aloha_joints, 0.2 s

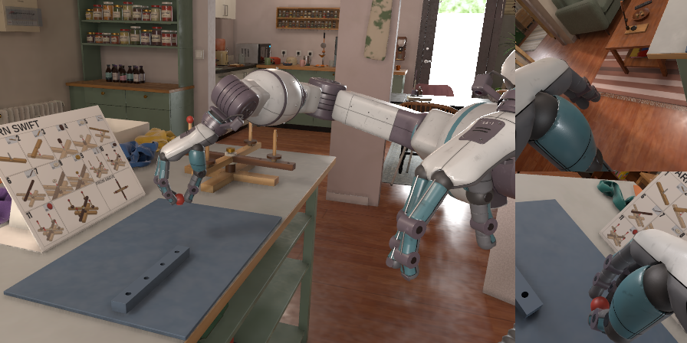R joints -17 103 62 112 68 -72 57, 727 -479 973, 3 -1 -100, 94 -34 3, 12, tips 22 43 153, 35 76 154, 8 75 154. L joints 145 54 -75 132 82 -97 77, 585 138 1089, 0 0 -100, -100 0 0, 119, tips 21 14 152, 30 -130 154, 6 -130 154. Torso joints 275. Base. Camera 1025 494 1331, -43 -86 -28, -90 44 3
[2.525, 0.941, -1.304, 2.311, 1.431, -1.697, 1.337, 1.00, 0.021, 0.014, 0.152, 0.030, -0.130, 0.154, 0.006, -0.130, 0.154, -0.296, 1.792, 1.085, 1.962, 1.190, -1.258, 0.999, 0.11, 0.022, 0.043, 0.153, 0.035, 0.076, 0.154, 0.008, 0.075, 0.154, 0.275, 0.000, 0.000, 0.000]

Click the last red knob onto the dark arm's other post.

[2.525, 0.941, -1.304, 2.311, 1.430, -1.699, 1.337, 1.00, 0.021, 0.014, 0.152, 0.030, -0.130, 0.154, 0.006, -0.130, 0.154, -0.226, 1.674, 1.091, 2.015, 1.199, -1.339, 0.934, 0.00, 0.025, 0.077, 0.138, 0.031, 0.057, 0.147, 0.007, 0.058, 0.146, 0.275, 0.000, 0.000, 0.000]
